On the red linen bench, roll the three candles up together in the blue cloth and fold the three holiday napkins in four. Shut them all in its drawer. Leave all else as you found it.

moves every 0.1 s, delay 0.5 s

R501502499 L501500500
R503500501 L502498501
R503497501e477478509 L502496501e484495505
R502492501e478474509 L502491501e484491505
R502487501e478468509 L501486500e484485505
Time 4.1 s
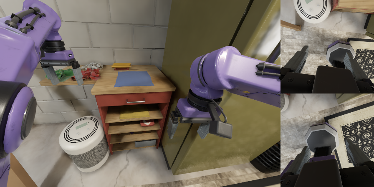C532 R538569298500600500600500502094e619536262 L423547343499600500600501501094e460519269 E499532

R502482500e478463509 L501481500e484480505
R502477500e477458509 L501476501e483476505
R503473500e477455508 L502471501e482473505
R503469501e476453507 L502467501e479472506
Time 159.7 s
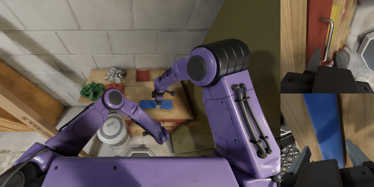C554 R530657343500600500500500600092e540533296 L527687308500587550500550413036e468584303 E500554

L499512507e490519498
Le494512499
Re504500501 L500503502500500500497
hold
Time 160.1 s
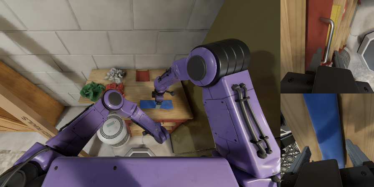C554 R530657343500600500500500600092e540533296 L527689309500587550500550413031e465589303 E500554

L500500500
hold
hold
hold
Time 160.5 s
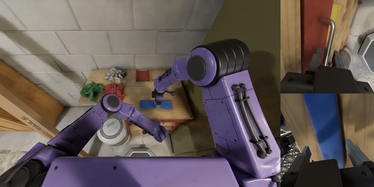C554 R530657343500600500500500600092e540533296 L527693311500587550500550413031e463594302 E500554

hold
L500500500500500500492
hold
L500500500500500500492
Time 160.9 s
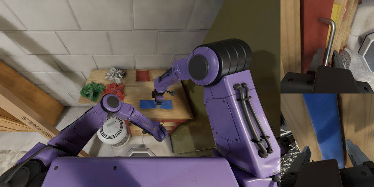C554 R530657343500600500500500600092e541533297 L527693311500587550500550413028e463594302 E500554

hold
L500500500500500500495
hold
hold
hold
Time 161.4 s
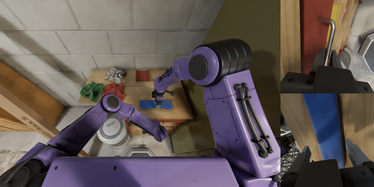C554 R530657343500600500500500600092e541533297 L527693311500587550500550413011e463594302 E500554

L500499500500502500496
hold
hold
hold
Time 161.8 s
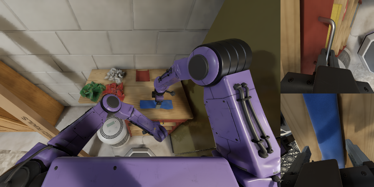C554 R530657343500600500500500600092e541533297 L527693311500587550501550413010e463595302 E500554

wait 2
L500500498e499502500
L500500495e497507499
L500500491500502501500e495510498
L500500487e495511498
L500500484e495511497
L500500482499503501500e495511497
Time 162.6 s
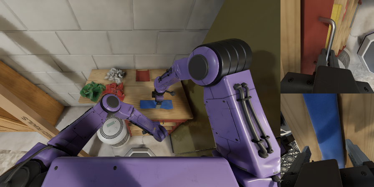C554 R530657343500600500500500600092e541533297 L527693311500587549501549413010e462595302 E500554

L500500481e495511497
L500500480498503501500e496511497
L500500480e498509497
L500500479498503502500e501506497
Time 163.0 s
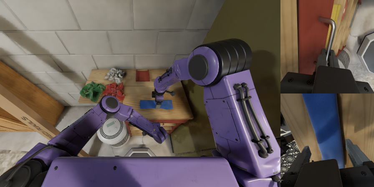C554 R530657343500600500500500600092e541533296 L527693308500587550501550413010e460598301 E500554

L500500477498502502500e503504497
L500500475497502502500e504503497
L500500471495502502500e503505496
L500500469494502502500e500511494
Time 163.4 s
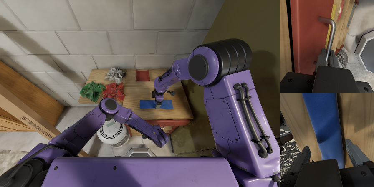C554 R530657343500600500500500600092e541533296 L527693303500587549501549413010e459601301 E500554

L500500465493502502500e496517492
L500500463493502502500e497516492
L499501460492502502500e500513492
L499501458491502502500e503509493
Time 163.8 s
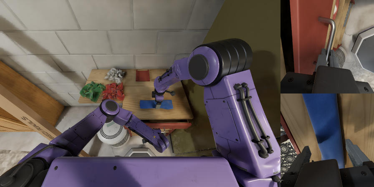C554 R530657343500600500500500600092e541533296 L527693296501588547501547412010e460603300 E500554

L499501457490502502500e504508493
L499501457490502502500e505508493
L498501457489502502500e505508493
L498502457489502502500e505508492
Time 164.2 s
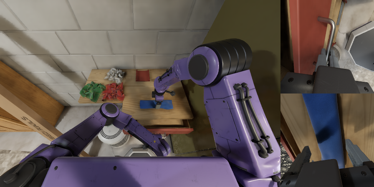C554 R530657343500600500500500600092e541533296 L527693285501591541501541409010e459607297 E500554

L498502458489502502500e504509492
L498502459490502502500e501515488
L497502462491502502500e497520486
L497502465491502502500e497519486
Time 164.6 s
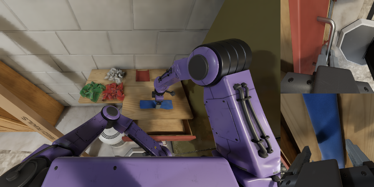C554 R530657343500600500500500600092e541533297 L527693272501595532501532405010e459610295 E500554

L497502469492503502500e499514489
L497502472492503503500e502509491
L497502476494503503500
L497502481495502503500
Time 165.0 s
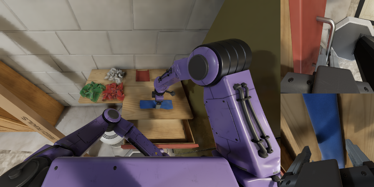C554 R530657343500600500500500600092e541533297 L527693257501598520501520402010e460615291 E500554

L497502487
hold
L497502497498502502500
hold
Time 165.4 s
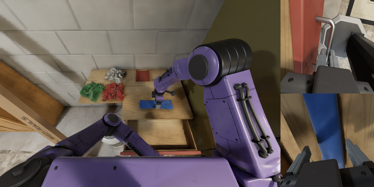C554 R530657343500600500500500600092e541533296 L527693248501599513500513401010e460619288 E500554

hold
hold
Le495507495
Le487518487
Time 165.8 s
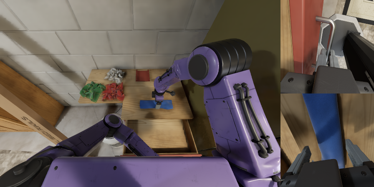C554 R530657343500600500500500600092e541533297 L527693246501599511501511401010e460620288 E500554

Le481528478
Le478531471
Le478531467
L497502499e480528465
L497502495e486521472
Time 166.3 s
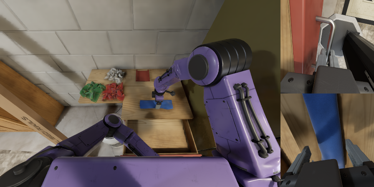C554 R530657343500600500500500600092e541533297 L527694246501600510501510400010e458622286 E500554

L497502490498502501500e493512482
L497502483496503501500e498507489
L497502478495503502500e501505491
L496502473494503502500e503504491
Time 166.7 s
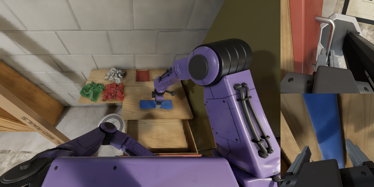C554 R530657343500600500500500600092e541533297 L527694245500600509501509400010e453630279 E500554

L496502471493503502500e504504490
L496502469493503502500e504504490
L496502469493503503500e504505488
L496502470493503503500e502507484
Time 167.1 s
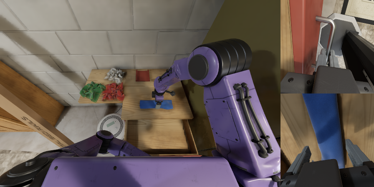C554 R530657343500600500500500600092e541533296 L527694242501600507501507400010e449636271 E500554

L496502473493503503500e501507483
L496502477494503502500e499506484
L496502478494503502500e499506484
L496502477
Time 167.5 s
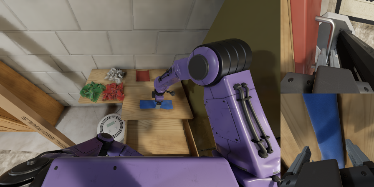C554 R530657343500600500500500600092e541533297 L527694235501600502500502400010e450637268 E500554

hold
hold
hold
hold
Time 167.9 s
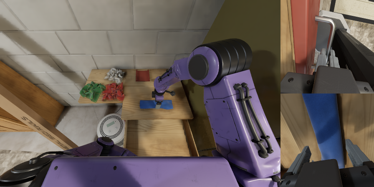C554 R530658342500600500500500600092e541533295 L527693228500600497500497400010e450639262 E500554

L496502482
L496502486
L496502490
L496502494
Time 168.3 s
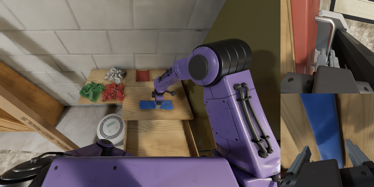C555 R530658342500600499500501600092e541533295 L527693227500600497500497400010e450639260 E500554

L496502498e497500501
L496502502
hold
hold
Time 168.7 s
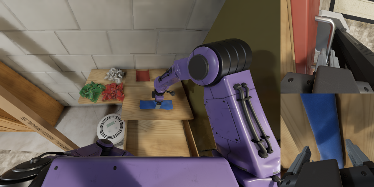C555 R530658342500600499500501600092e541533295 L527693227500600496500496400010e449639261 E500554

hold
R499500501
hold
L496502502
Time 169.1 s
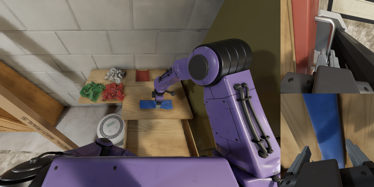C554 R530657343500600500500500600092e541533296 L527693229500600493500493400010e449639263 E500554

L499500500500500500500
hold
hold
hold
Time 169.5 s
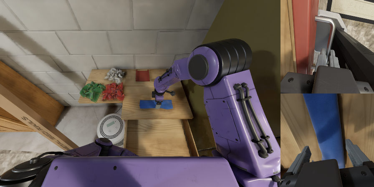C554 R530657343500600500500500600092e541533297 L527693229500600492500492400010e448639264 E500554

L500500500500500500500
hold
hold
hold
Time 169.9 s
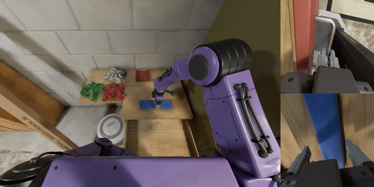C554 R530657343500600500500500600092e541533297 L527693229500600492501492400010e448639263 E500554

L500500500500500500520
hold
hold
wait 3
L498496500501504498496
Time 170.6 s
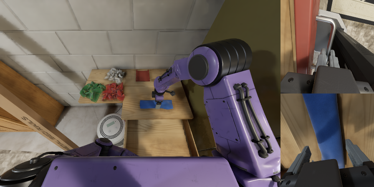C554 R530657343500600500500500600092e541533297 L527693229500600492502492400012e449639263 E500554

L496492500502505494492
L496487500502504489500
L498484498502502485500e476499509
L500483498501501482500e473499509
L502484498501500480495e471497510
L503486498500499478500e469495511
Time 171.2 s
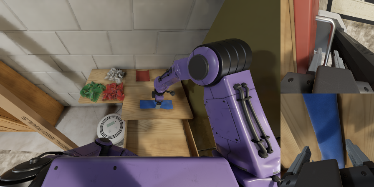C554 R530657343500600500500500600092e541533297 L527693229501600493499493400022e449639264 E500554

L503487498499499477497e468493511
L503487499499499478500e468493510
L503487499499499479500
L502486500498499480500
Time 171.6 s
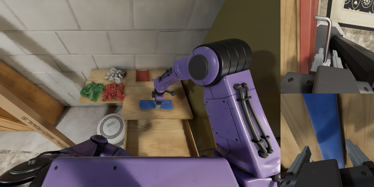C554 R530657343500600500500500600092e541533297 L527687229521598495496495400017e439638268 E500554

L502485501498499480500
L501483502498499481500
L502481502498499483500e472494497
L505480502497499485500e464506464
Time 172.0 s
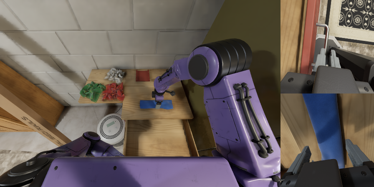C554 R530657343500600500500500600092e541533297 L528683228543590494496496400014e431637271 E500554

L501485506498499490503e457513433
L496491513500500496500e464510441
L491495522501500502505e479501472
L489495534500500507500e492494506
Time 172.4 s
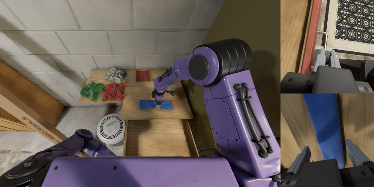C554 R530657343500600500500500600092e541533297 L528678229562578493496494400014e422634273 E500554

L489495542499499509500e498491524
L492496534498499508500e502488534
Le506486538
Le510484540
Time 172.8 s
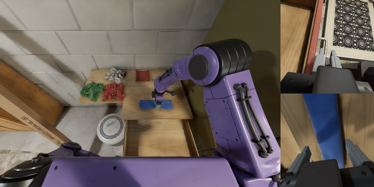C554 R530657343500600500500500600092e541533297 L528673231570571492496493400020e410636259 E500554

Le511483540
Le513481540
L498500505500501501503e513478539
L492498522499501506500e508472539
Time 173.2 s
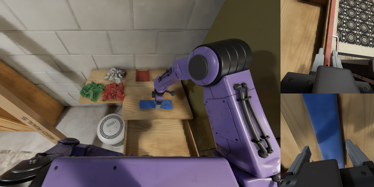C554 R530657343500600500500500600092e541533296 L525671243563577492497491400020e407634263 E500554

L486496539499501511503e504461543
L480494549499500514500e499457540
L477493550500500514500
L474492545501499514500
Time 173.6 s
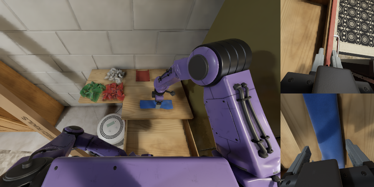C554 R530657343500600500500500600092e541533297 L525671244563578492498491400023e412626280 E500554

L472491540501498513503
R500500499 L468490535502497513500
L464489533503496513500e482471507
R500501500 L461488531503495513500e479472503
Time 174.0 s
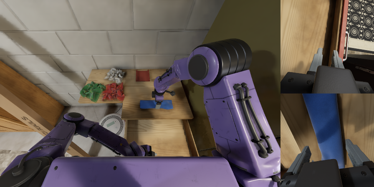C554 R530657343500600500500500600092e541533297 L520670256554584491498490400026e413617290 E500554

R500502500 L458487530504494513504e477473500
R500502500 L456487530504493513500e476473497
R500502500 L455487529504492512500
R500502500 L455488530504492511500
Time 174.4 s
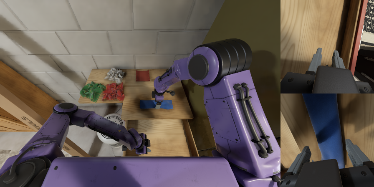C554 R530657343500600500500500600092e541533297 L510667269541591494502492400029e409605297 E500554

L455489530504492510503
R500502500 L456489531504493509500e472477484
R500502500 L457490532504494508500e472480481
R500504499 L457490534504494507500e472484477
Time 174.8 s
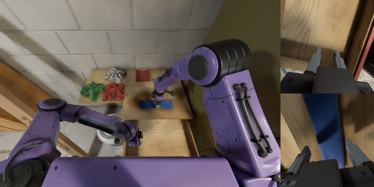C554 R530658343500600500500500600092e541534297 L494662281526597501512498401033e399593297 E500554

R501505499 L457491536504495506500
R501506499 L457491539505495505500
R500507500 L456491543506496504503
R500509500 L456491545507496504500
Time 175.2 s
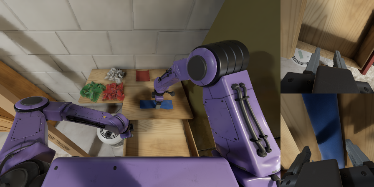C554 R530659343500600500500500600092e541534297 L479659291516599507520504402036e389585292 E500554

R500510500 L455491546508497504500
R500511499 L455491546509497504500e484496474
R500511499 L457492545509497504503
R500510500 L459492543508497503500
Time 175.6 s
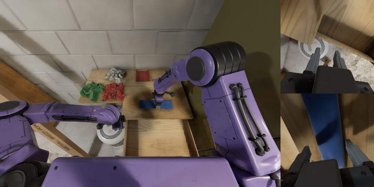C554 R530661343500600500500500600092e541535298 L465656304509599513525511404039e380579283 E500554

R500510500 L462493540508498503500
R500510500 L466493537507498502500
R500509500 L470494532507498502500
R501506500 L475495526506498502500
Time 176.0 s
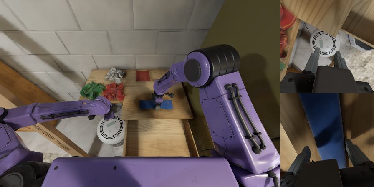C554 R530664343500600500500500600092e541537299 L452653318505597522528519406042e375577276 E500554

R501505500 L481496520504499502503
L489497512
L495499506
R500500500 L499500502501500500500
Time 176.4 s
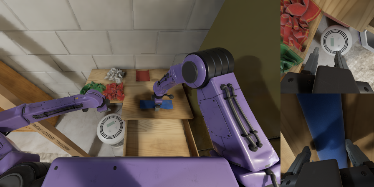C554 R530667343500600500500500600092e541540300 L439650331502595530529528409042e372576270 E500554

L500500500
hold
hold
hold
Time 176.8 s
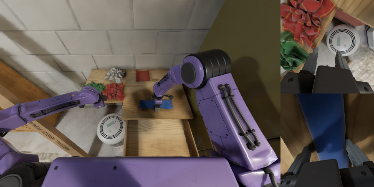C554 R530668343500600500500500600092e541541301 L433649338500594534530532410045e371575268 E500554

R500500500500500500497 L500500500
hold
R500500500500500500497
R500500501
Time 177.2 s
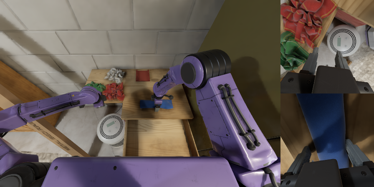C554 R530668343500600500500500600092e541541301 L433649338500594535530533411045e371575267 E500554

R501500501500501500497
R501500502
R501500501500500500497
R500500501
R500500500500500500497
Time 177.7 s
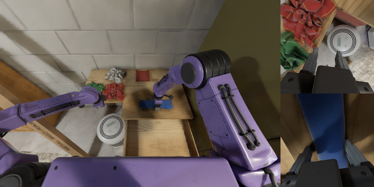C554 R530668343500600500500500600086e540541301 L433649338500594535530533411045e371575267 E500554

hold
R500500500500500500497
hold
R500500500500500500497
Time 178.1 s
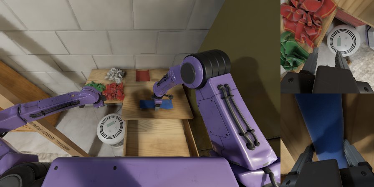C554 R530668343500600500500500600080e541542301 L433649338500594535530533411045e370575267 E500554

hold
R501500500500500500497
hold
R501500500500500500497
